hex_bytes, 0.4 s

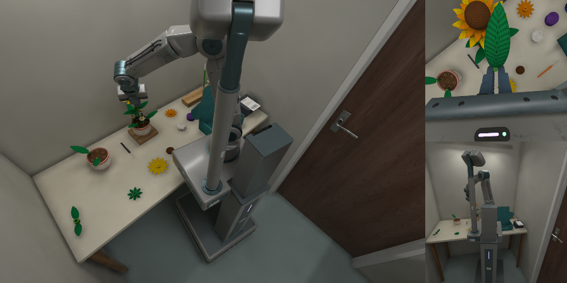R -287 684 717, -7 94 33, 97 -1 23, 6. Base. Camera 1019, 6 79 61, 100 -8 0

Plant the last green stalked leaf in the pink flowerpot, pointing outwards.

55D38794C6E78B2AD8F69800800800
